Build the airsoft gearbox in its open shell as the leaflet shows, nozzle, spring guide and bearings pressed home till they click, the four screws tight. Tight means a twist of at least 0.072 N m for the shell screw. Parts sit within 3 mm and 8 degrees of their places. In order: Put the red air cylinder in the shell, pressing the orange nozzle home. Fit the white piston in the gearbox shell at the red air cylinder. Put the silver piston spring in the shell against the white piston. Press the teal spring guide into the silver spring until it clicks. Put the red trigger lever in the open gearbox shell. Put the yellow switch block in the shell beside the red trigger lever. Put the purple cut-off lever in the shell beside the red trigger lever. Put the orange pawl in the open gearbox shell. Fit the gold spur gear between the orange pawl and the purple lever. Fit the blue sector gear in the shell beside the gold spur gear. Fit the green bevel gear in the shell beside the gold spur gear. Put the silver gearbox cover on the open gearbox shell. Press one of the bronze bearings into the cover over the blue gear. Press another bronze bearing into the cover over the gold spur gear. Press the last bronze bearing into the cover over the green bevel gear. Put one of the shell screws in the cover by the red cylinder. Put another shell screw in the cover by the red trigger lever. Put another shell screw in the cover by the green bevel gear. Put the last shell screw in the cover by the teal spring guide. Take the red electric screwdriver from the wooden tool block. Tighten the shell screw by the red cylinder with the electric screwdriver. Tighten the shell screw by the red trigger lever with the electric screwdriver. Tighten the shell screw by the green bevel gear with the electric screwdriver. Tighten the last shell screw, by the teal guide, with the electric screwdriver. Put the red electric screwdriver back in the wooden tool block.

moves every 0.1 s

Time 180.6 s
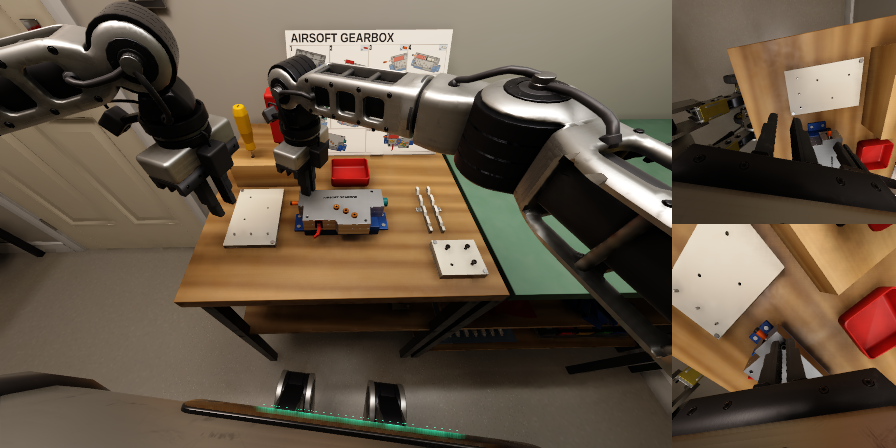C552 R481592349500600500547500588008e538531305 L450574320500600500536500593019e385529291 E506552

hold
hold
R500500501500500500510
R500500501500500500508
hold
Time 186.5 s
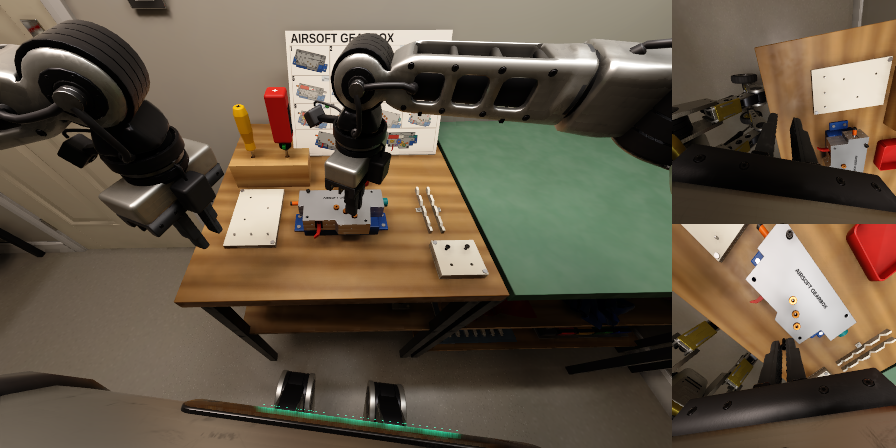C552 R501581327500600499548500588008e572523304 L449574305500600500536500593019e380529285 E506552

R440503515
R446506514
R465512510
R485517505
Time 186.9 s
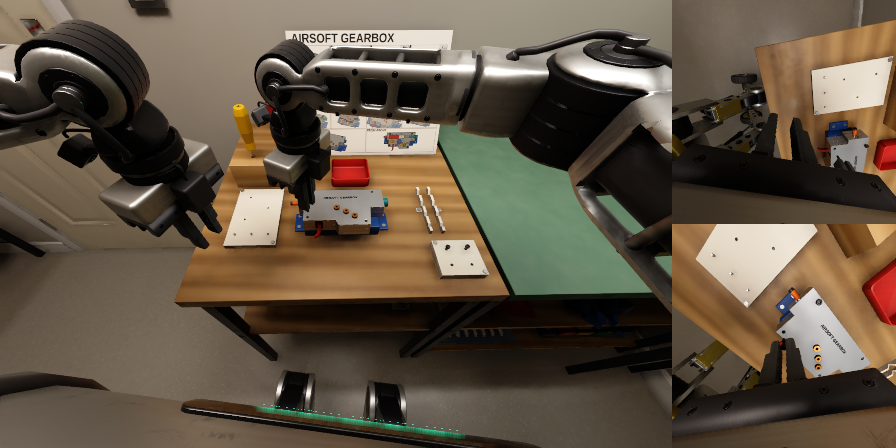C552 R482584331500600500548500588008e550525307 L449574305500600500536500593019e380529285 E506552

R497513502
R500505501
hold
hold
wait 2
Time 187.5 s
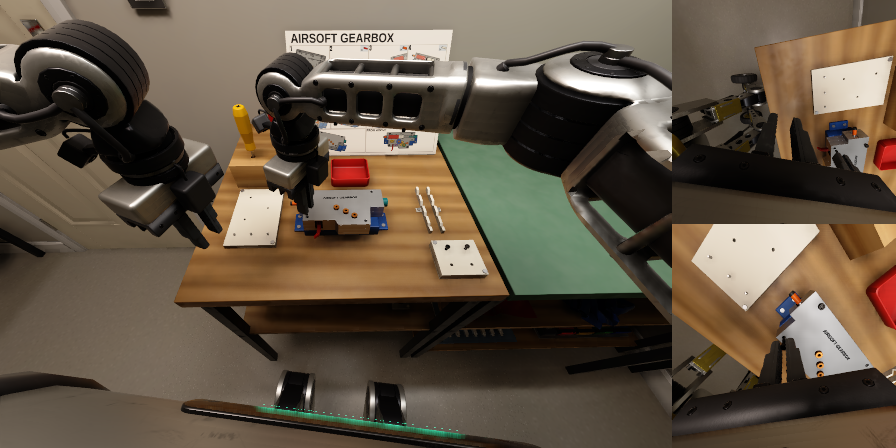C552 R482586331500600500548500588008e549527307 L449574305500600500536500593019e380529285 E506552

hold
R500502500
R500503501
R500504501
R500503500
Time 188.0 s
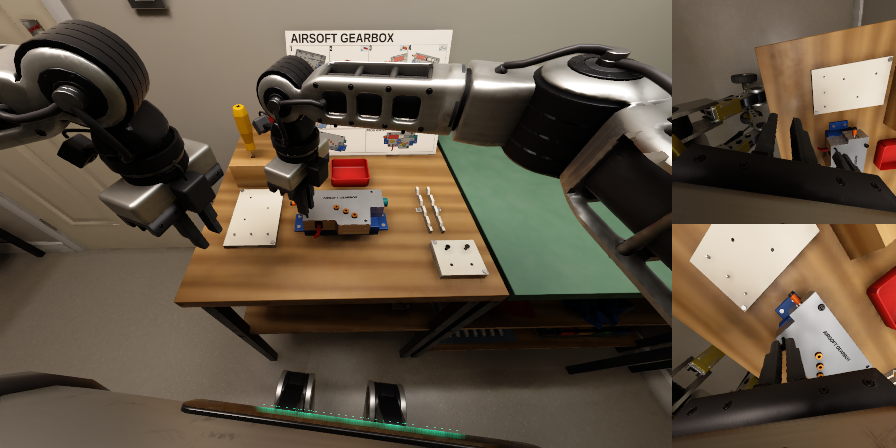C552 R482587332500600500548500588008e549528307 L449574305500600500536500593019e380529285 E506552

R500504499
R500505500
hold
hold
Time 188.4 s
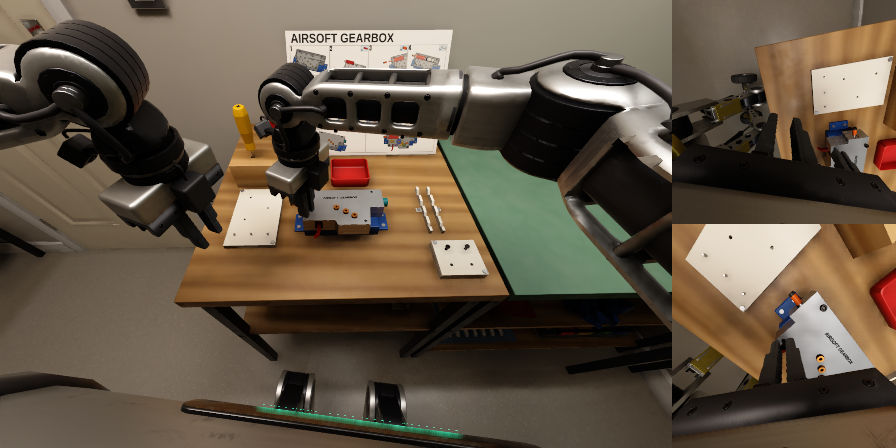C552 R482589332500600500548500588008e549528307 L449574305500600500536500593019e380529285 E506552

hold
R500503500
R500507500
R500508500
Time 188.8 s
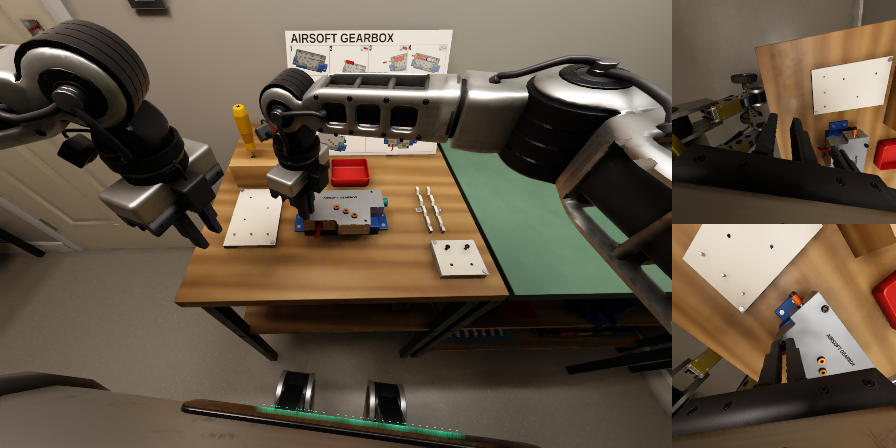C552 R482591332500600500548500588008e549529307 L449574305500600500536500593019e380529285 E506552

R500506500
R500504500
hold
hold
